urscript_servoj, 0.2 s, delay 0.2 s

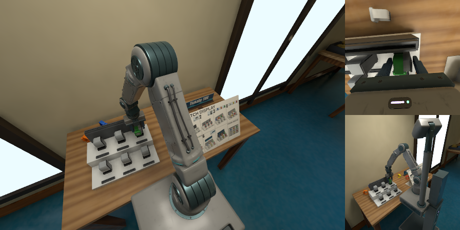R joints 1 31 13 115 -12 35 25, 508 79 144, 0 0 -100, -8 -100 0, 57. Torso joints 599. Base. Camera -6 113 788, 59 -32 -74, -47 -88 0
servoj([0.0136, 0.5482, 0.2319, 2.0081, -0.2151, 0.6103, 0.4403])
rq_move(123)
set_torso([0.599])
set_base([0.000, 0.000, 0.0000])

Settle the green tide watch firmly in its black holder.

servoj([0.0940, 0.4603, 0.3358, 1.9798, -0.2237, 0.7385, 0.1671])
